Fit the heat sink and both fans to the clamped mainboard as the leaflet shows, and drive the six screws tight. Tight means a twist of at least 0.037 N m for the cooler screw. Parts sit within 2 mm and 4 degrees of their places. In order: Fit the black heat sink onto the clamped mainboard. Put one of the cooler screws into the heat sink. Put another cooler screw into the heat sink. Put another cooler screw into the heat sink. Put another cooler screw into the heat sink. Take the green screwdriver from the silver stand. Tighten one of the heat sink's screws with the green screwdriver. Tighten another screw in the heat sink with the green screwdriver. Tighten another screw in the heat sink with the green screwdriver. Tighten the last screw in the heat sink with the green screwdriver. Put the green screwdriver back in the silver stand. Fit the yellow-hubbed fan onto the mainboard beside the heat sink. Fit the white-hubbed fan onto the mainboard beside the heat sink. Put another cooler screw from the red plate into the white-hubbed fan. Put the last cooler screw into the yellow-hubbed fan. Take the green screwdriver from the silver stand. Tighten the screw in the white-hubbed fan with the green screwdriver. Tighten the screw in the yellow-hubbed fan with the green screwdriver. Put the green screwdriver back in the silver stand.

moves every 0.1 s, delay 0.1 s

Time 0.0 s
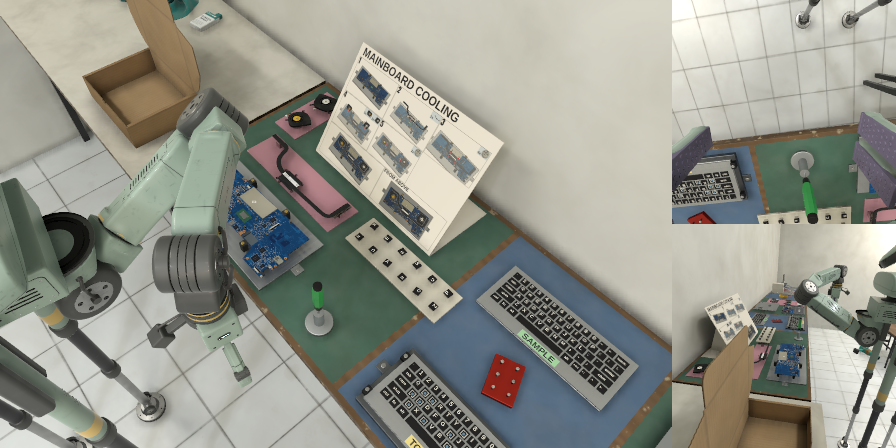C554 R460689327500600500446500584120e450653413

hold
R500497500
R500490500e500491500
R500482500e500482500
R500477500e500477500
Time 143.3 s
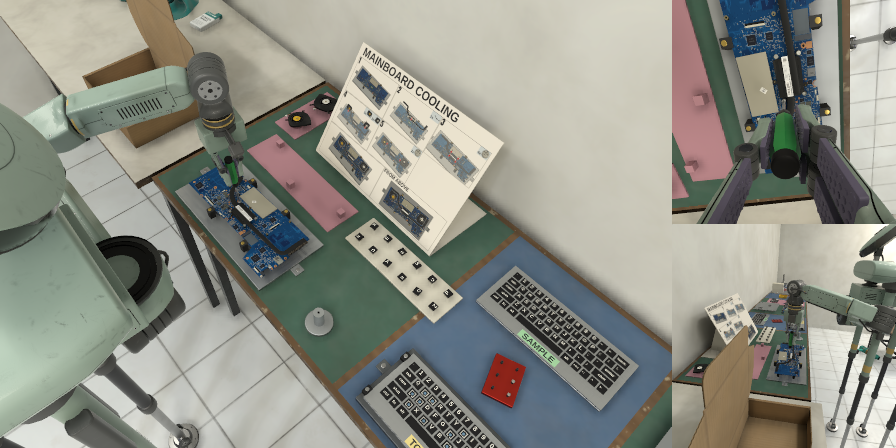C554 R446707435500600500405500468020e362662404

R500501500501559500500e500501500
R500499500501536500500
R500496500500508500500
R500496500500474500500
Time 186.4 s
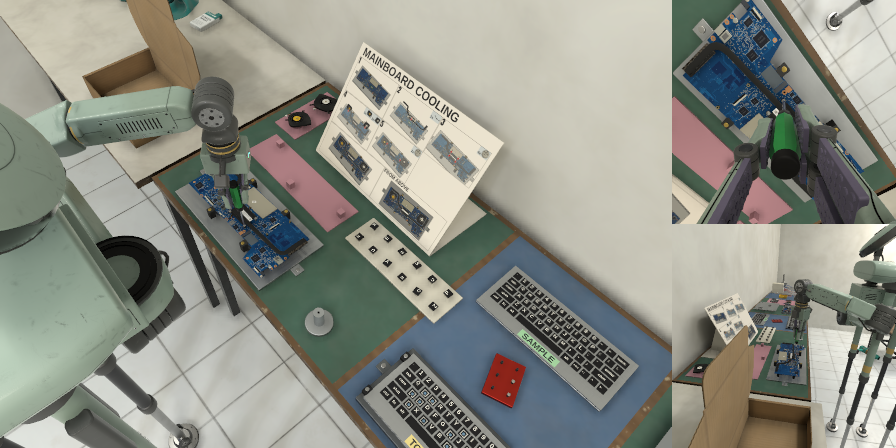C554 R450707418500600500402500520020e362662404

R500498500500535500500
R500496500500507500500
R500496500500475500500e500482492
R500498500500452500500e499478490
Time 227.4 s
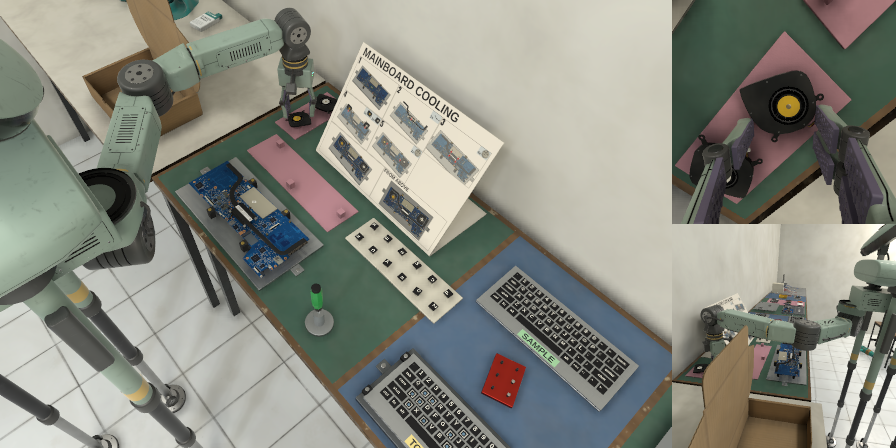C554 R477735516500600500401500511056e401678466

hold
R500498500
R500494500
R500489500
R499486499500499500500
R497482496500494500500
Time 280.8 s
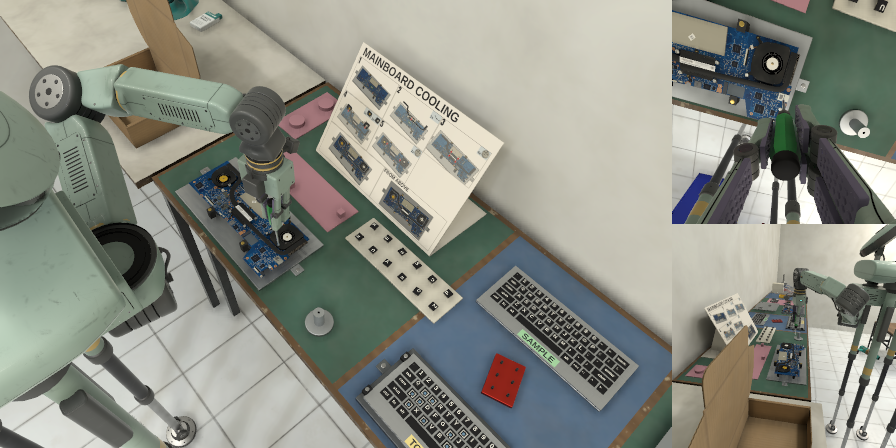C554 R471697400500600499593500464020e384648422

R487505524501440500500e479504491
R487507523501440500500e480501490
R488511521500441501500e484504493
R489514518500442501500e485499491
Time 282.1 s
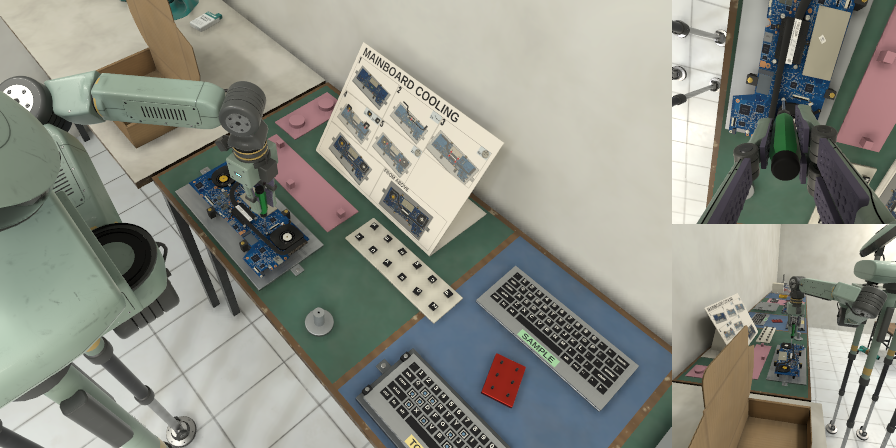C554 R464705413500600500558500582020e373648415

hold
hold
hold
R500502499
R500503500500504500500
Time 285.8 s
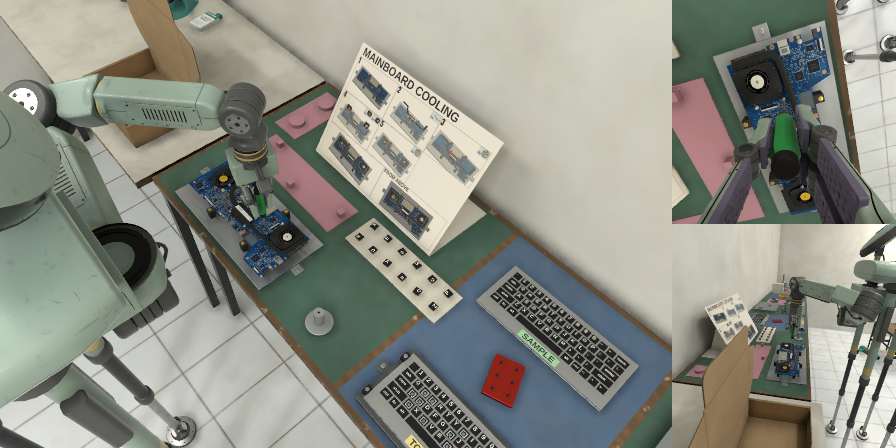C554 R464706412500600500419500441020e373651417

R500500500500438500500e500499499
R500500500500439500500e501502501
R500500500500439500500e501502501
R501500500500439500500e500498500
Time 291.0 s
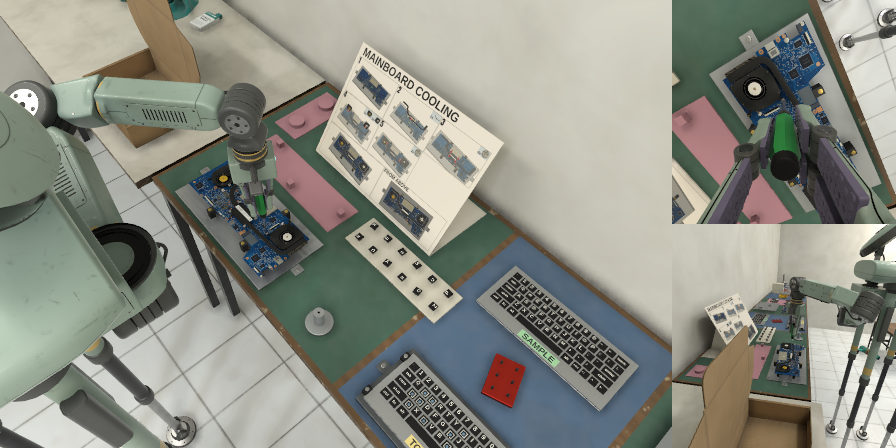C554 R464706413500600500409500459020e374651417

R500500500500439500500e500503501
R501500500500438500500e500500500
R501500500500439500500e501499500
R500499500500439500500e502503502
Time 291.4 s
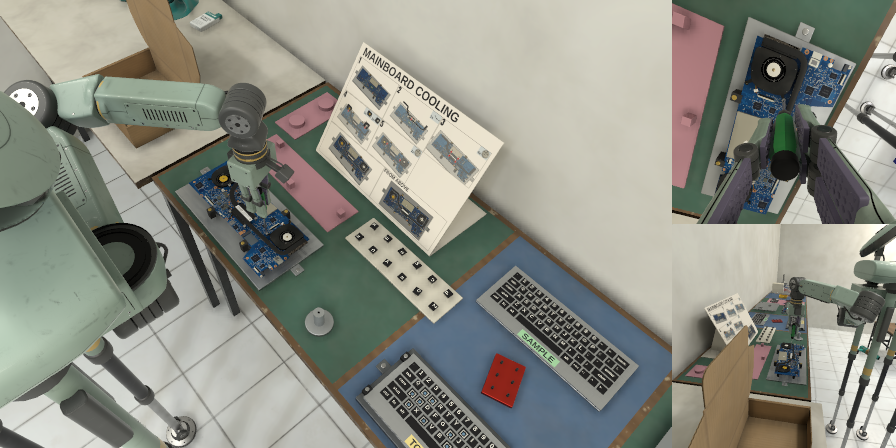C554 R464706412500600500471500404020e374651417

R500500500500438500500e500501501
R500500500500439500500e500498499
R500500500500438500500e501501500
R500500500500439500500e500503501
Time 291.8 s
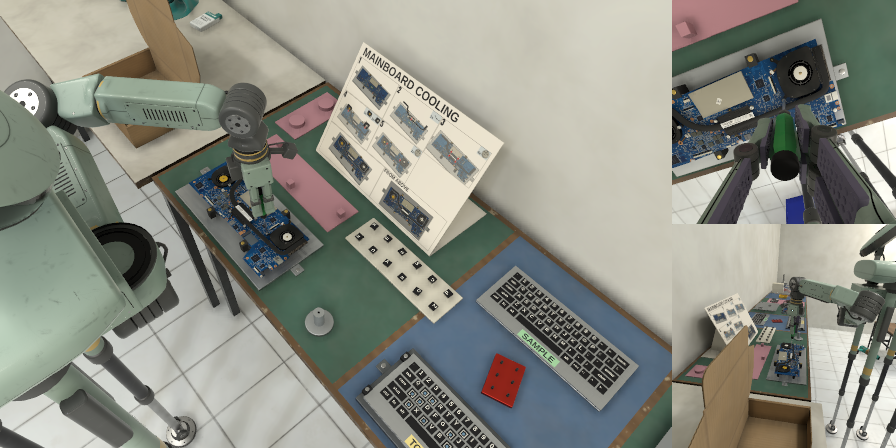C554 R464706412500600500555500416020e374652418

R500500501500440500500e500500500
R500500501500439500500e501501501
R500500500500439500500e502503502
R500500500500438500500e500500500
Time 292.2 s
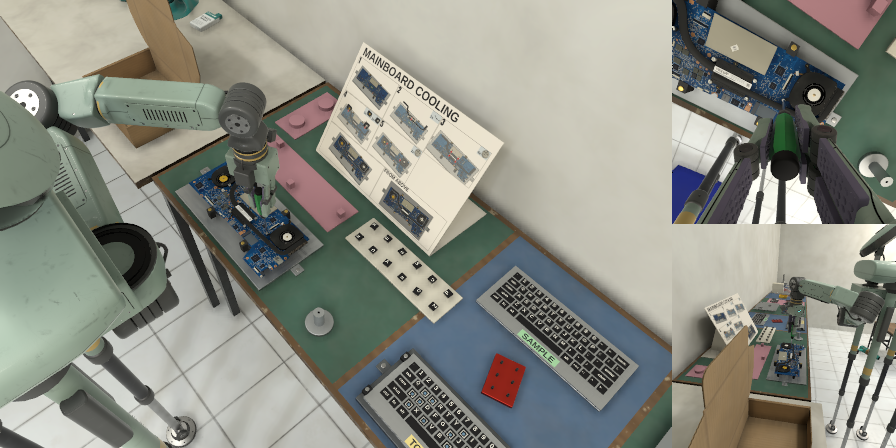C554 R464706413500600500599500487020e374652418

R500500500500439500500e501496498
R500500500500439500500e500496498
R500500500500443500500
R500500500500462500500
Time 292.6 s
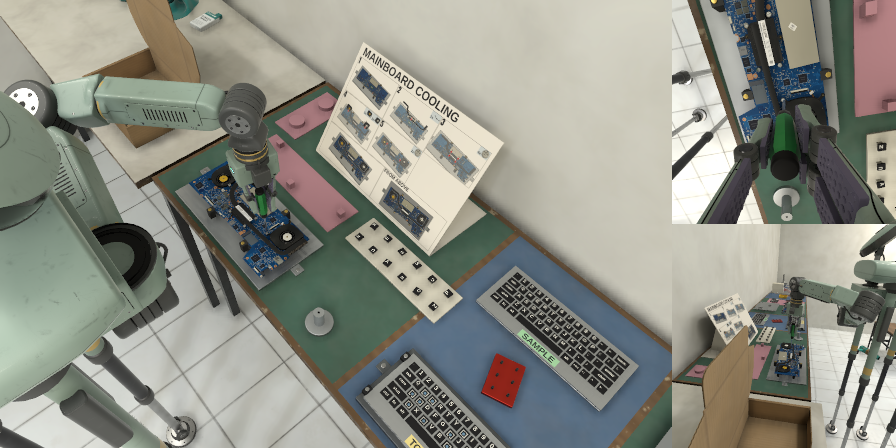C554 R464706413500600500576500566020e374650417

Re499494496
hold
R500500501499500500500
hold
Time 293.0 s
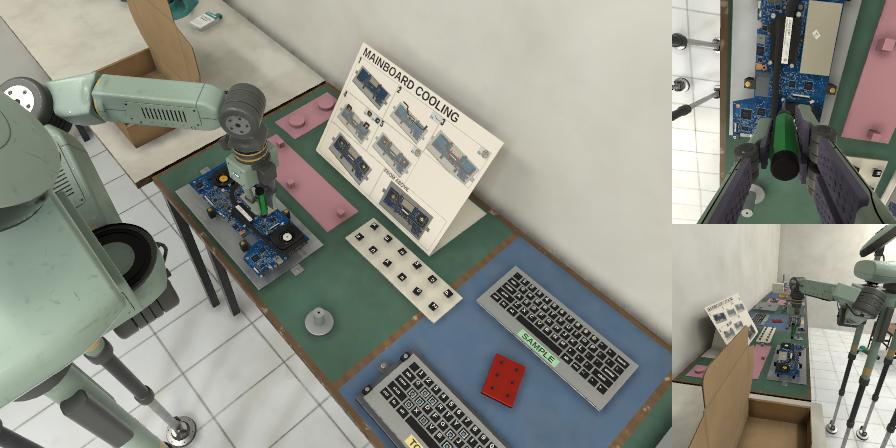C554 R464706413500600500566500575020e373648416

hold
R500502500
R500504499500504500500
R500504499500524500500
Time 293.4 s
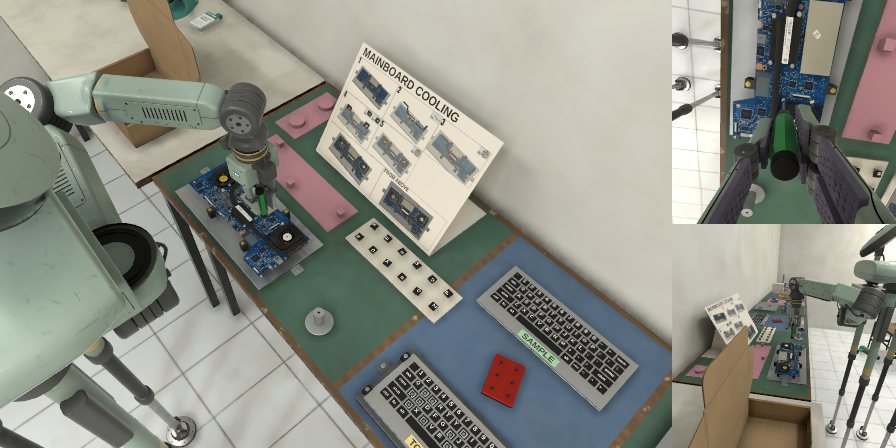C554 R464707413500600499567500574020e373649416

R500502500501546500500
R500501500500559500500
R500501500500562500500
R500501499500563499500e503521509
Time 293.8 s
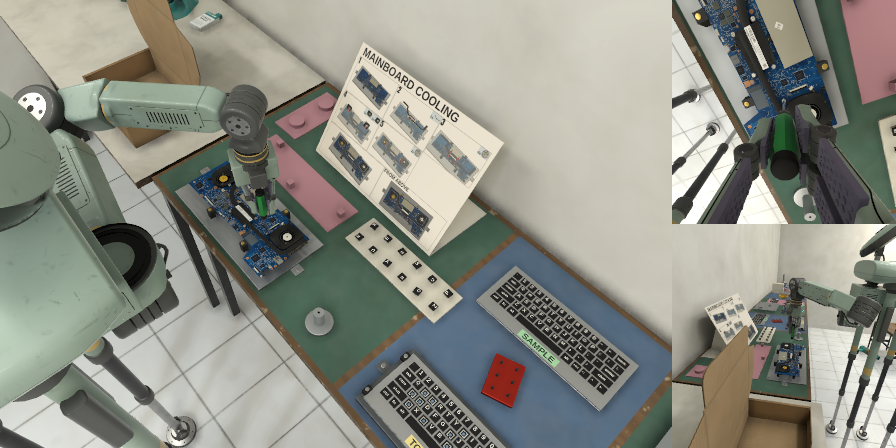C554 R464707413500600500599500510020e375659422

R500501499500562499500e501513505
R500501500500562500500e500505502
R500501500500562500500e499499499
R500501500500563500500e499501500
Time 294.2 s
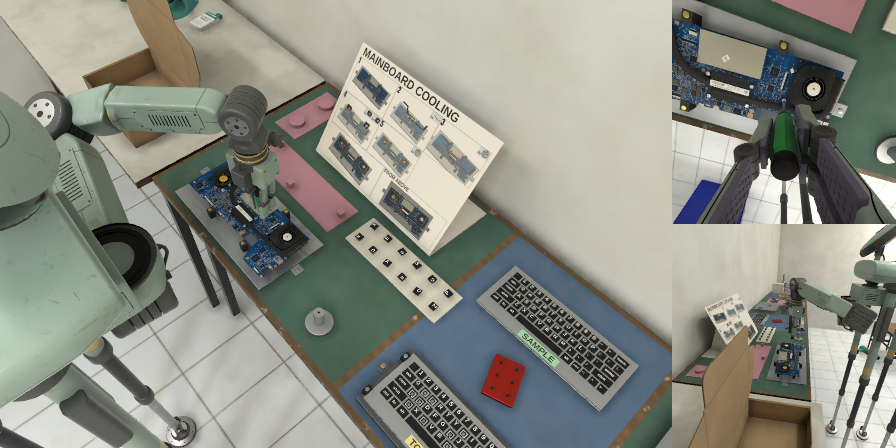C554 R464707413500600500572500431020e375662423

R500501500500563500500e499501500
R500501500500562500500e499498499
R500501500500562500500e500501500
R500501500500563500500e499501500
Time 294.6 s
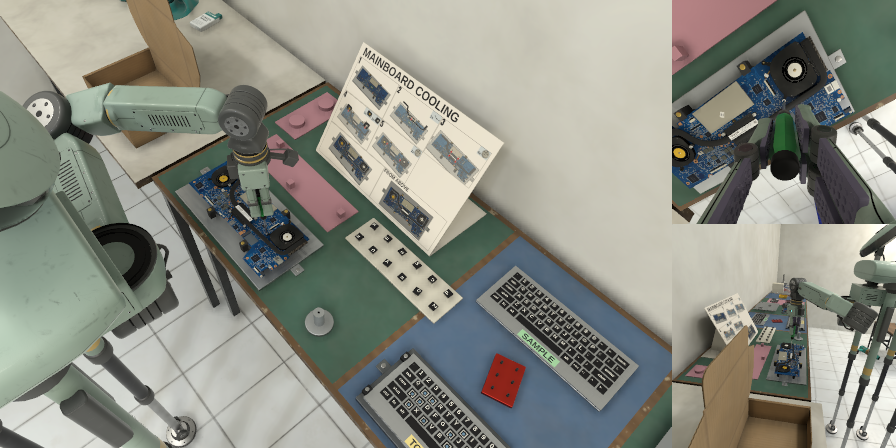C554 R464707412500600500493500400020e375662422

R500501501500562500500e499499499
R500501501499562500500e500503501
R500501500500561500500e500500500
R500501500500562500500e500498499
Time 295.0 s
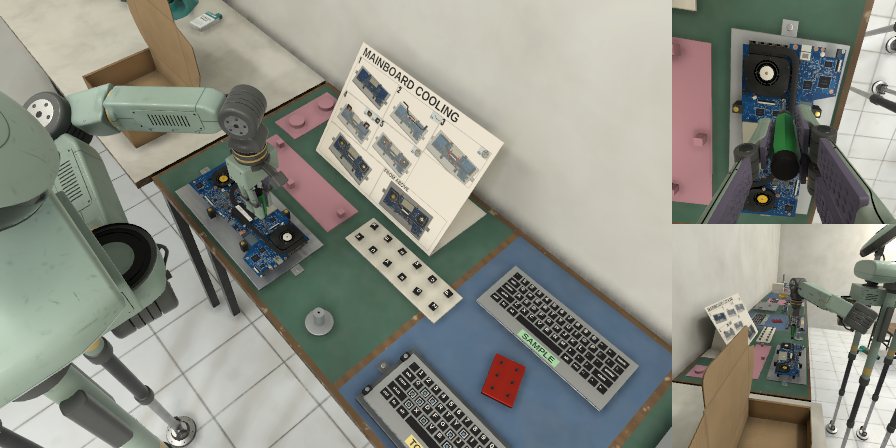C554 R464707413500600500419500441020e375662423

R500501500500563500500e500500500
R500501500500563500500e500500500
R500501500500563500500e501504502
R500501500500561500500e500502501
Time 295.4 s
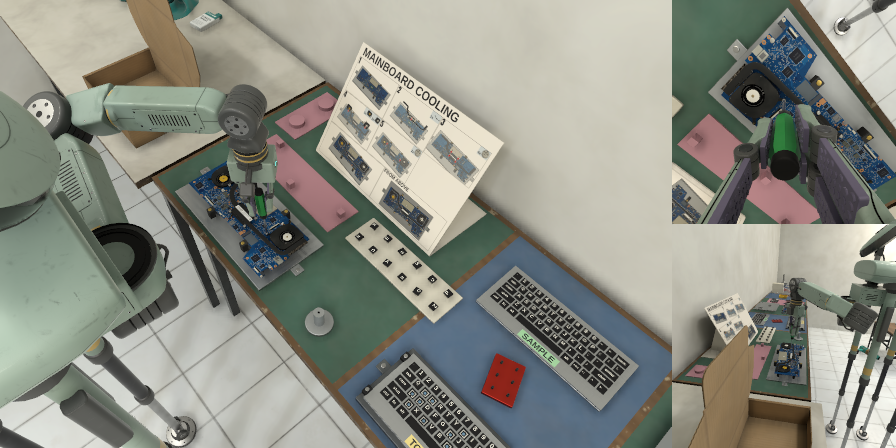C554 R464707413500600500403500525020e375662423

R500501500500558500500e500500500
R500498500500534500500
R500496500500507500500e499492497
R500496500500475500500e497481492
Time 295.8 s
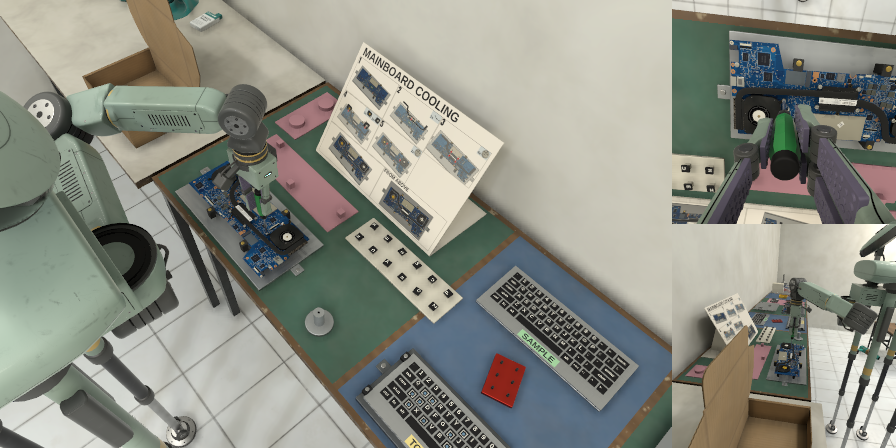C554 R464706413500600500427500568020e375661422

R500498500500452500500e495472487
R500500500500441500500
R500500500500439500500e497484491
R500500500500439500500e499498498
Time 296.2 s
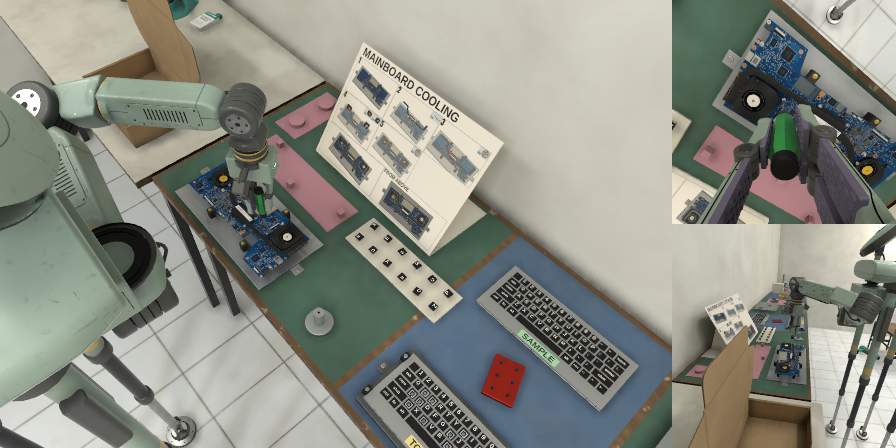C554 R464706413500600500400500502020e374651417

R500500500500438500500e500501500
R500500500500439500500e500499499
R500499500500439500500e500502501
R500500500500438500500e500503502
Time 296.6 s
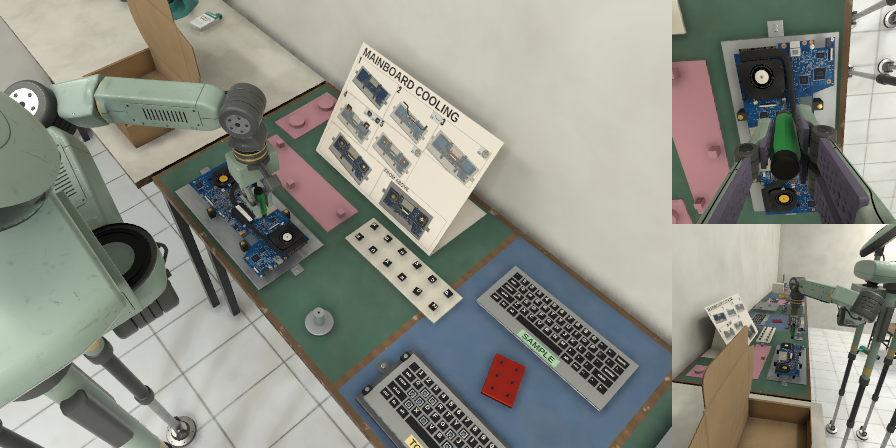C554 R464706413500600500434500425020e374652417

R500500500500439500500e500499500
R500500500500438500500e500501500
R500500500500438500500e500503501
R500500500500438500500e500498499
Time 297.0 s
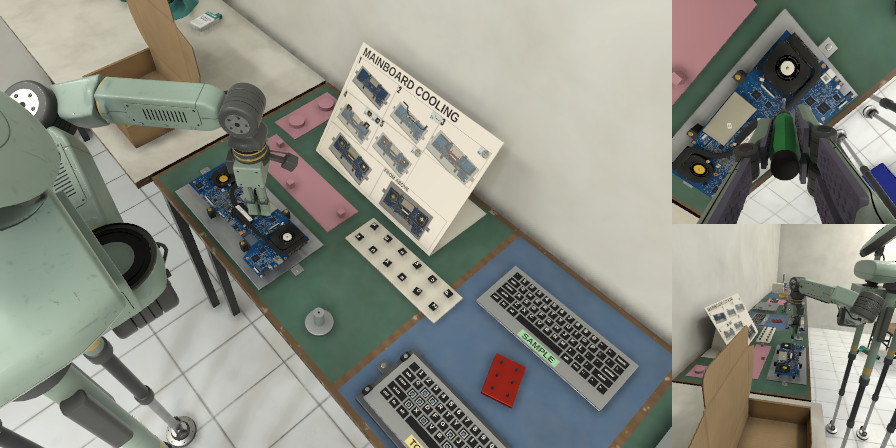C554 R464706413500600500514500401020e374652418

R500500500500439500500e500497499
R500500499500438500500e500498499
R500500500500439500500e500498499
R500500500500438500500e501500500
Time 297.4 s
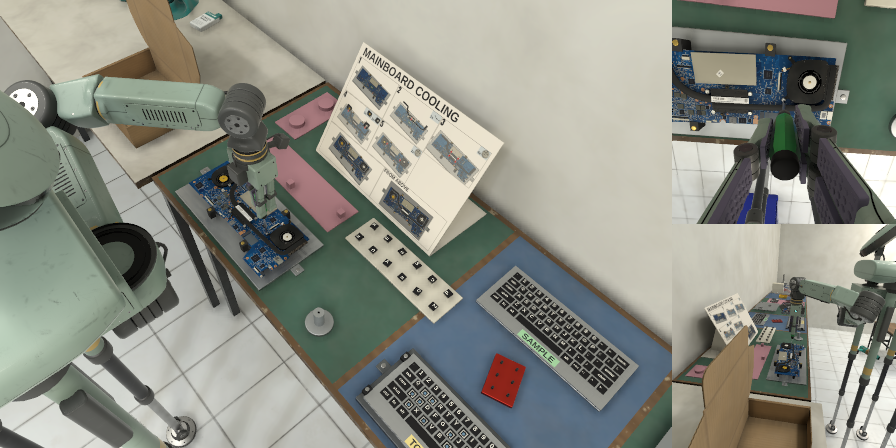C554 R464706412500600500584500446020e373651417

R500500500500438500500e501502501
R500500500500439500500e501500500
R500499500500438500500e502503502
R500499500500439500500e500498499
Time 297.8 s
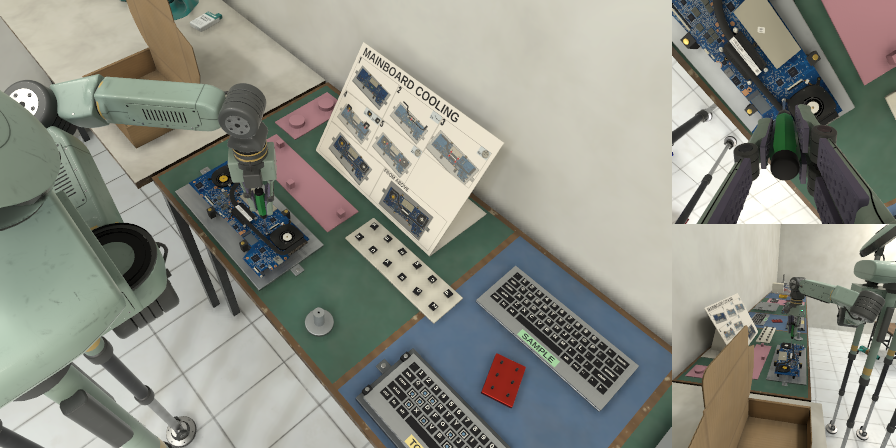C554 R464706413500600500596500529020e374652418

R500500500499442500500
R500500500499462500500
R500500500500485500500
hold
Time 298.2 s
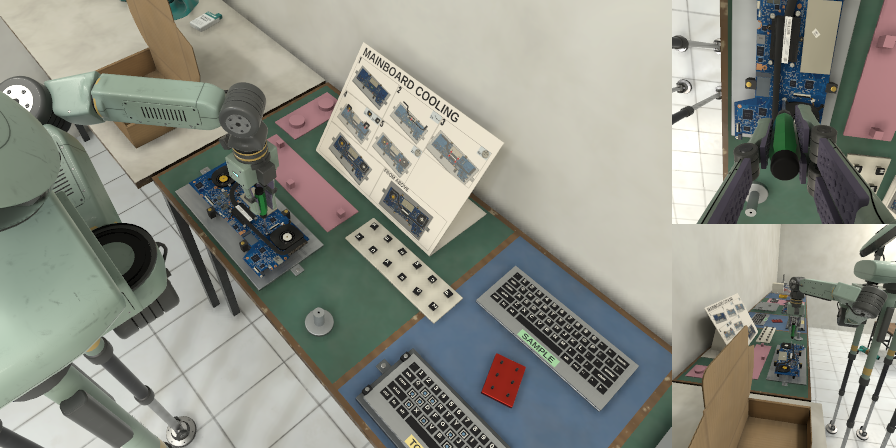C554 R464706412500600500566500575020e373647415

hold
R500502500
R500504500500504500500
R500504500500524500500
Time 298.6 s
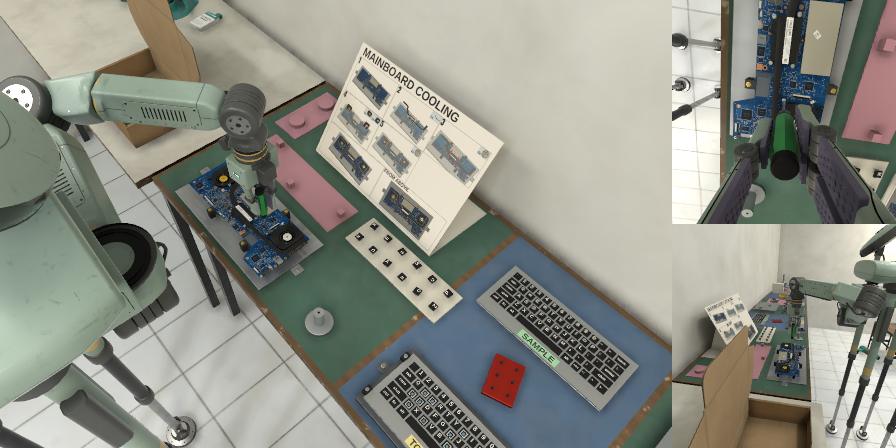C554 R464707413500600500567500574020e373647415

R500502500500546500500e502529516
R500501500500559500500
R500501500500562500500
R500501500500562500500e503520509
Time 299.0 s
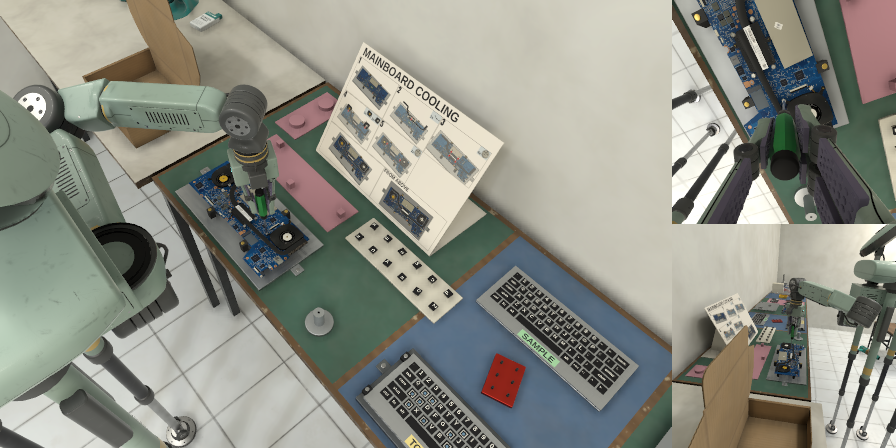C554 R464707413500600500600500510020e375659422

R500501500500562500500e502514506
R500501500500563500500e500503501
R500501500500562500500e499498499
R500501500500562500500e500501500
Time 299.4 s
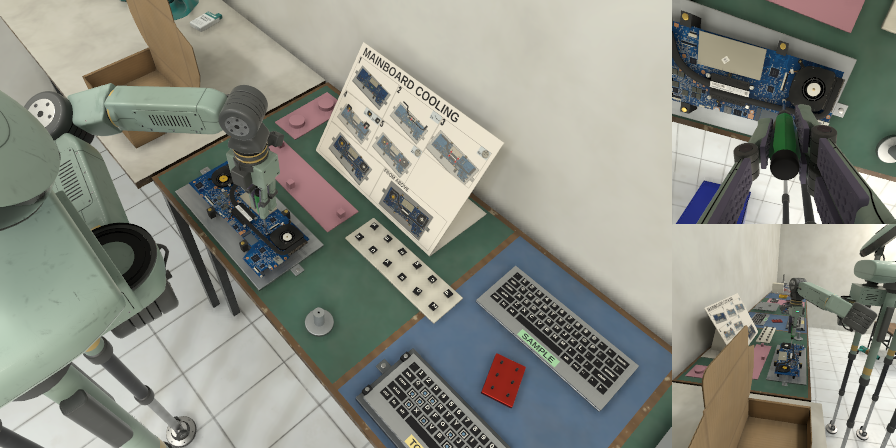C554 R464707413500600500572500430020e375662423

R500501500500562500500e500501500
R500501500500561500500e499499499
R500501500500562500500e500501500
R500501500500563500500e500500500
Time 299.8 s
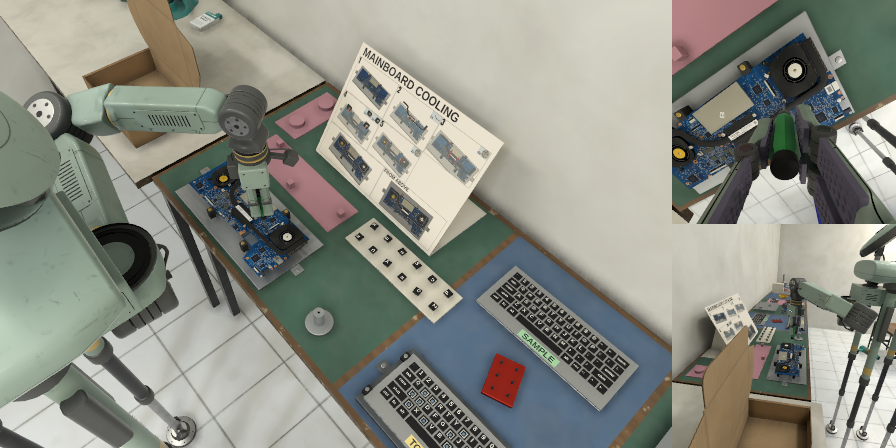C554 R464707413500600500492500400020e375662423

R500501500500562500500e500500500
R500501500500563500500e500500500
R500501500500562500500e500500500
R500501500500561500500e500500500
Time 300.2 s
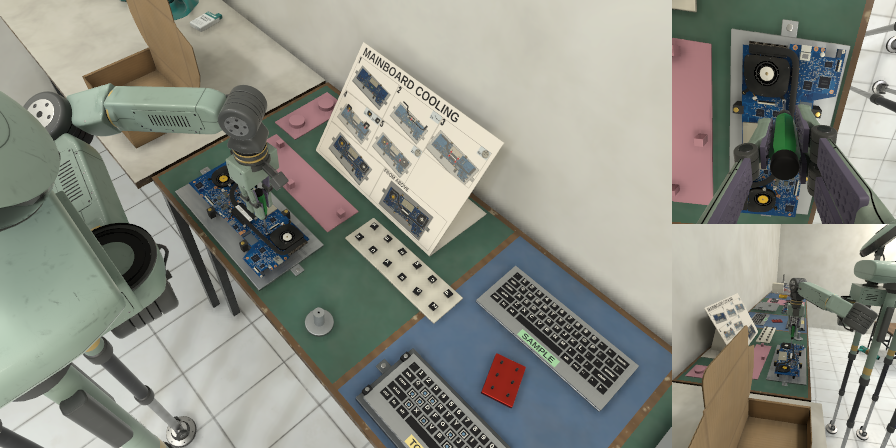C554 R464707412500600500418500443020e375662423

R500501500500561500500e499498499
R500501500500563500500e500500500
R500501500500561500500e500502501
R500501500500562500500e499500500
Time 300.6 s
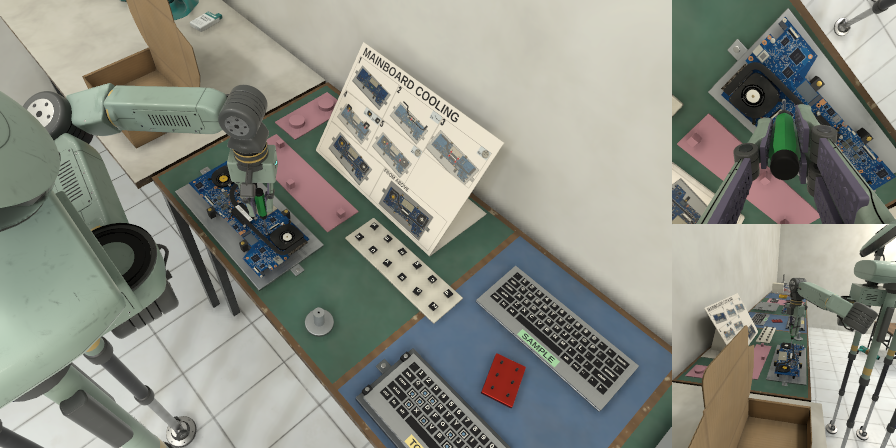C554 R464707412500600500403500525020e375662423

R500500500500558500500e501504502
R500498500500536500500
R500496500500506500500
R500496500500474500500
